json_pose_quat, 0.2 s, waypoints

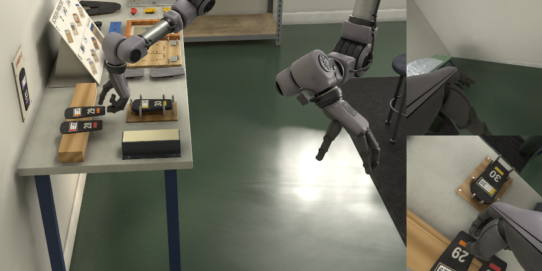R 365 -539 63, 47 -48 -74, -52 53 -67, 20, tips 15 29 124, 22 65 126, 5 65 126, -11 40 66, -27 38 60. L 463 377 257, 19 7 -98, 18 -98 -4, 96, tips 15 12 123, 26 -105 124, 5 -106 125, -16 -106 122, -40 -102 103. Base. Camera 1572 876 1040, -66 -54 -52, -63 78 -1
{"right": {"position": [0.365, -0.539, 0.063], "rotation": [0.136, -0.354, 0.864, -0.332], "gripper": 0.020, "thumb": [0.015, 0.029, 0.124], "index": [0.022, 0.065, 0.126], "middle": [0.005, 0.065, 0.126], "ring": [-0.011, 0.040, 0.066], "little": [-0.027, 0.038, 0.060]}, "left": {"position": [0.463, 0.377, 0.257], "rotation": [0.027, -0.991, -0.086, -0.100], "gripper": 0.096, "thumb": [0.015, 0.012, 0.123], "index": [0.026, -0.105, 0.124], "middle": [0.005, -0.106, 0.125], "ring": [-0.016, -0.106, 0.122], "little": [-0.040, -0.102, 0.103]}, "base": [0.000, 0.000, 0.000]}

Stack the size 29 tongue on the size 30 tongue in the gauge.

{"right": {"position": [0.367, -0.542, 0.048], "middle": [0.005, 0.065, 0.125], "ring": [-0.011, 0.040, 0.067], "little": [-0.027, 0.037, 0.059]}, "left": {"position": [0.463, 0.378, 0.257]}, "base": [0.001, 0.000, 0.000]}
